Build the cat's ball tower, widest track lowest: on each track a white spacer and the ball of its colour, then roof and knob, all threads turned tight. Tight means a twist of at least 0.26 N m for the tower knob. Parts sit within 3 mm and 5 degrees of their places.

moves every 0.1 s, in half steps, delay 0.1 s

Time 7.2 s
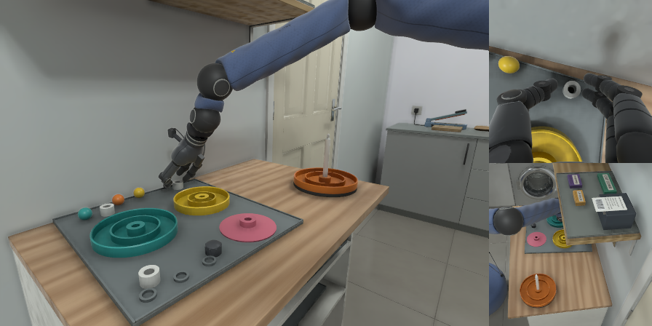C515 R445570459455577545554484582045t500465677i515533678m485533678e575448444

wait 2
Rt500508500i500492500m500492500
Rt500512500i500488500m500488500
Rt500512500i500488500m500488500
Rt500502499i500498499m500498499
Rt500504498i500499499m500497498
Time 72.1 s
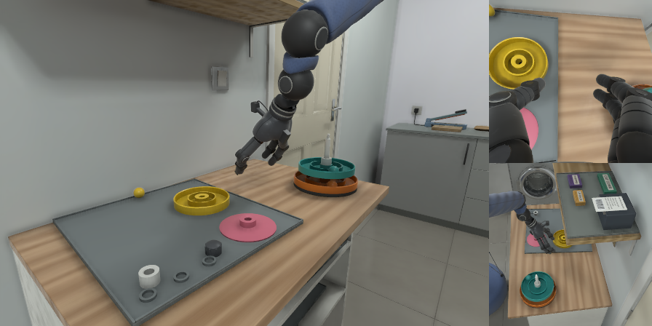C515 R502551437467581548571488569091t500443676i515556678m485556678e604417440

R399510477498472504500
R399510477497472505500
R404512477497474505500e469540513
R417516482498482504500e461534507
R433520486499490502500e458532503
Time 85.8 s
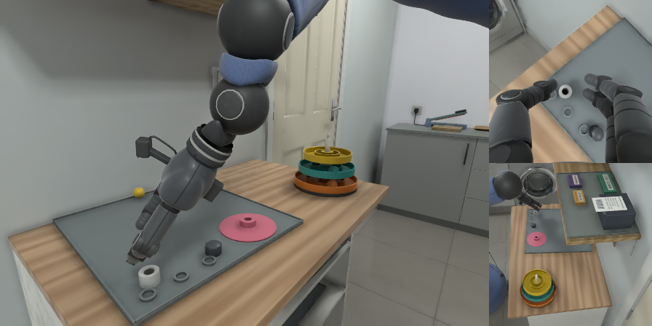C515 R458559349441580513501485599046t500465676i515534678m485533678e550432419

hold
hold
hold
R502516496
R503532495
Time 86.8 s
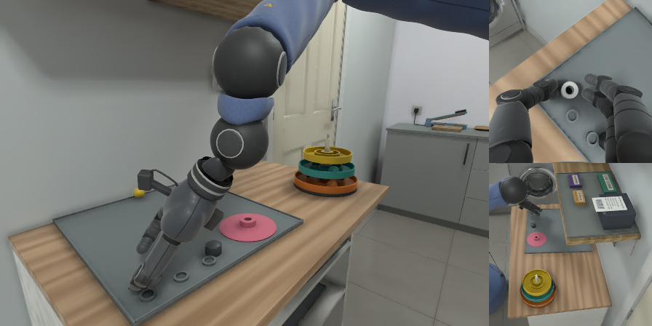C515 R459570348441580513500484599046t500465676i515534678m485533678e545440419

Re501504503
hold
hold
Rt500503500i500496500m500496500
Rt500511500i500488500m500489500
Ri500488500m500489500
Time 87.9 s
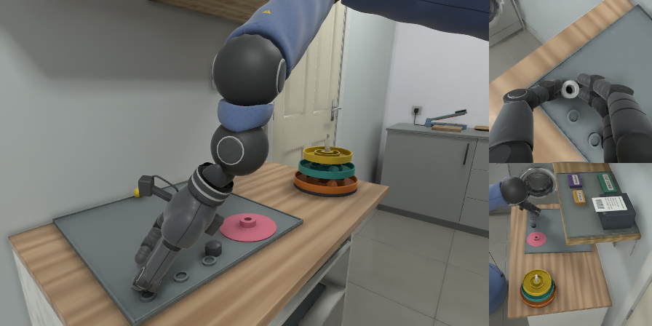C515 R459570348441580513500484599025t500475676i515520677m485524678e545440419

Rt500508498i500496499m500492498
Rm500491497
hold
Rm500489497
Ri500499500
R501496498
R503484499
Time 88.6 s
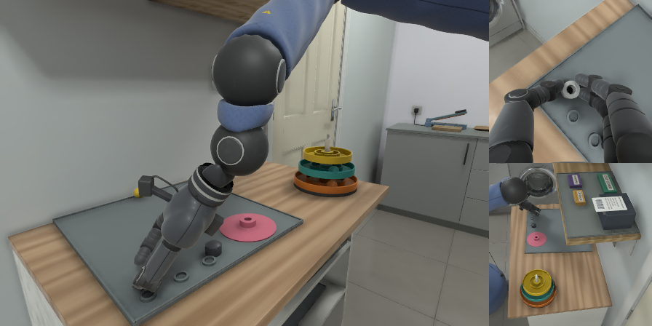C515 R459570348441580513500484599021t500477676i515516676m485525678e545440419

R504468502
R510448507
R520436517500502500500
R538436540500504500500
R555446560500508500500e583458543
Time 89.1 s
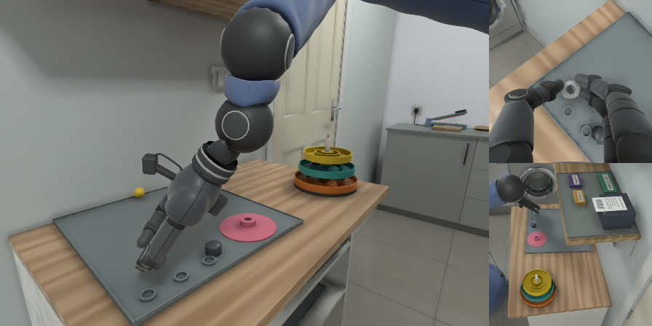C515 R463558353441579514502484599021t500477676i515515676m485525678e555430423

R566458573500512500500e588462543
R570468577500516500500e585468540
R572474578501518498500e586474538
R572474578501520498500e585476535
R571474580501520498500e591478534
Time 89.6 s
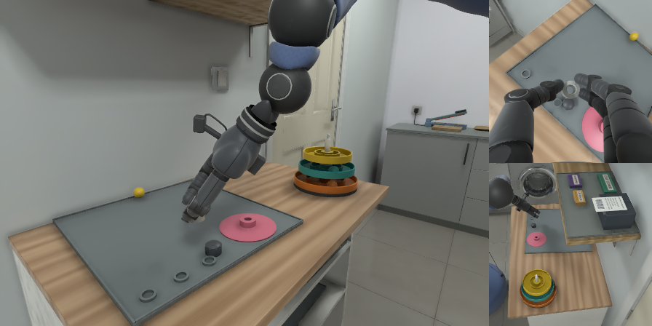C515 R480550371443579521513484598021t500477676i515515676m485525678e578421432

R571474580501520498500e593480533
R573474581501520498500e597484530
R574474579501520498500e600486529
R572474578501518498500e603490527
R572474578501518498500e604492525
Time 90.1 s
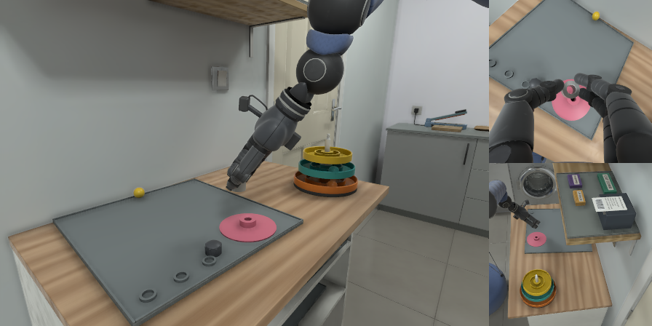C515 R501543395448579531531485594021t500477676i515515676m485525678e604417440

R571474580501520498500e608496522
R571474580500520500500e611500517
R572474578500520500500e614504514
R572472578503518499500e613506511
R572474578501518498500e613512509
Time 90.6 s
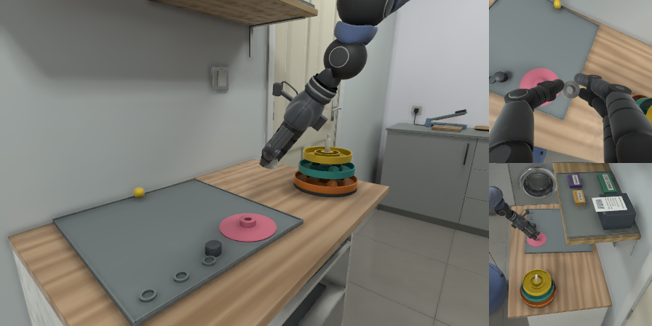C515 R520537417453579539546485587021t500477676i515515676m485525678e633416444

R571474580501520498500e612516506
R571472580501520498500e611518503
R572472578501518498500e609522498
R572472578501518498500e608524495
R572474578503520499500e602528494
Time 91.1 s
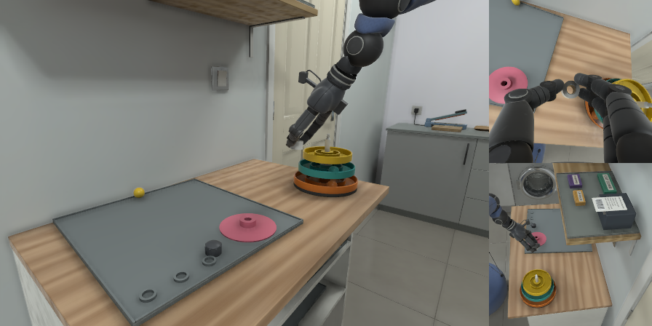C515 R540530439460580545560485579021t500477676i515515676m485525678e662421444

R571474580503520499500e598530490
R571476580501520498500e595534491
R570478574501516498500e591538489
R563484569502512501500e585542488
R554492557503508499500
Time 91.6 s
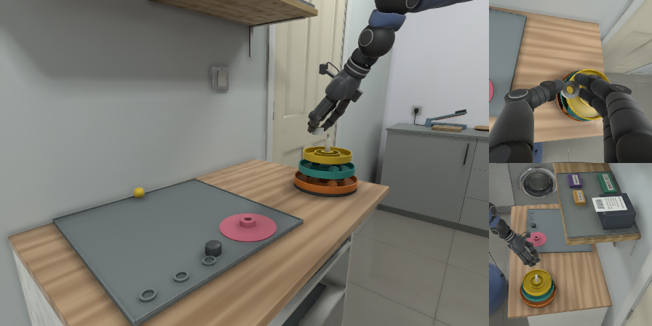C515 R557525458467580550570485570021t500477676i515515676m485525678e686429441

R543498547501506498500
R529500531
R519500519
hold
R503498499
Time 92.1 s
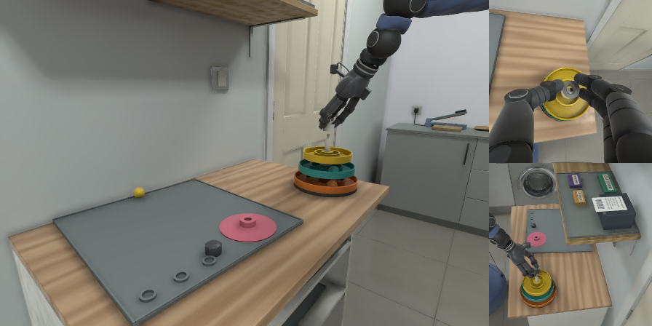C515 R566526468469580552572485567021t500477676i515515676m485525678e695436439

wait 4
R499496497
Rm500488496
hold
hold
R499502502
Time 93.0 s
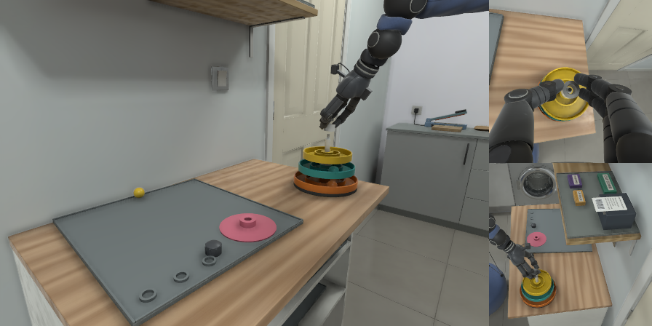C515 R566526468469580552572484567021t500477676i515515676m485525678e695435440

R499508506
R498510504
R498508499
R500510496502500501500
R500516496e508512502
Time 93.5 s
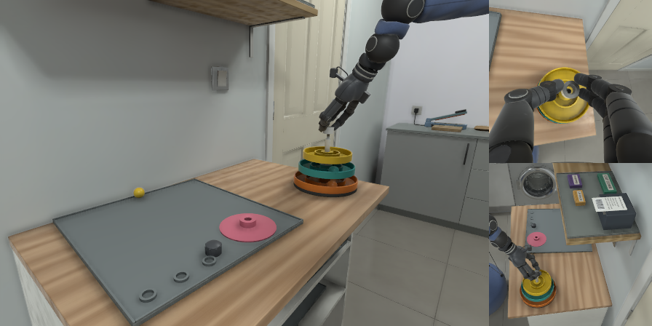C515 R566529469469580552572484567021t500477676i515515676m485525678e695437441

R499520497
R499522497
R499528497
R499534497
R499536497e504538513
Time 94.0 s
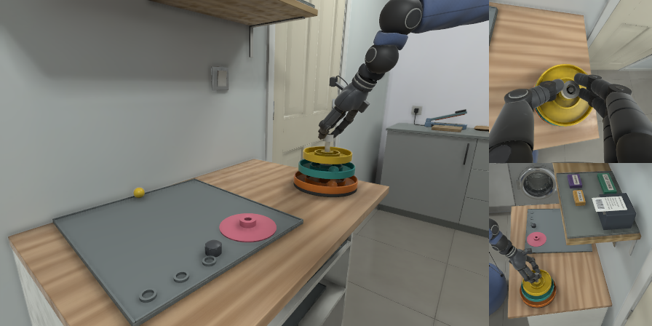C515 R565537469469579552573484567021t500477676i515515676m485525678e694440442

R499532497e510550516
R499526497e509544514
R499516497
hold
hold
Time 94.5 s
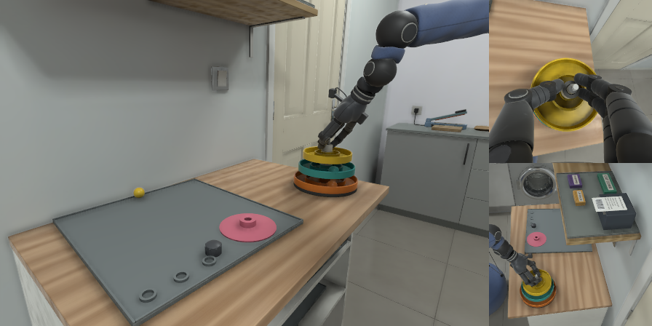C515 R566542469469580552573484567021t500477676i515515676m485525678e694446445

hold
R499498497
Rt500505499m500491497
Rt500502500m500497499
Rt500499500i500501500m500501500
Rt500498500i500502500m500502500
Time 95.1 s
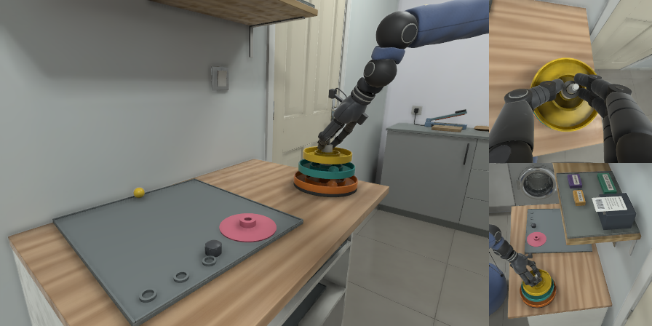C515 R566542469469579552572484567022t500476676i515515676m485525678e694447445

R499496497t500497499i500504500m500503500
R499492497t500496500i500505500m500504500
R500486496t500493500i500512501m500506500
R505476487i500512502m500504500
R509464473m500502500
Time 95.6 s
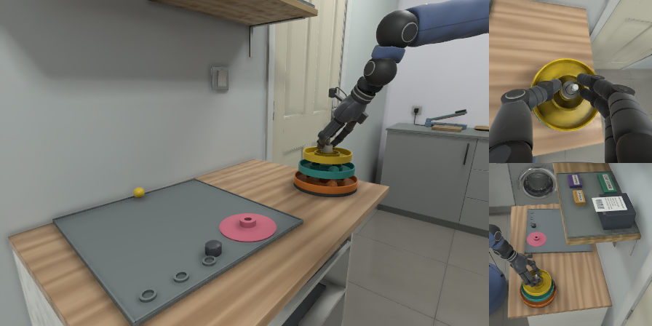C515 R566541469469579552573484567036t500469676i515524676m485531678e694446444

R517462446i500505501
R515468420t500499501e502472488
R482488412e451454504
R444510417e394442522
R416528427e356446531
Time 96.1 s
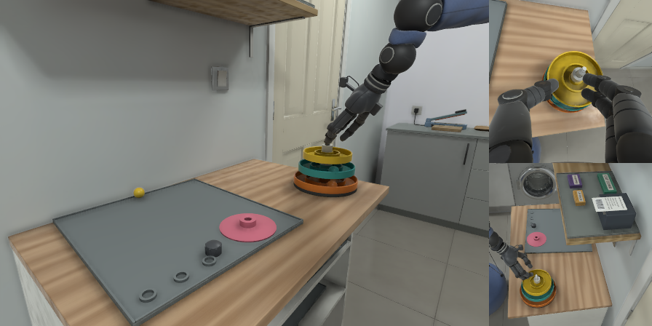C515 R564536451468579553573484567042t500467677i515531678m485532678e684435445

R410534435e347456526
R411534438e347468522
R412532439e346478515
R410530440e345486508
R408532443e349494500
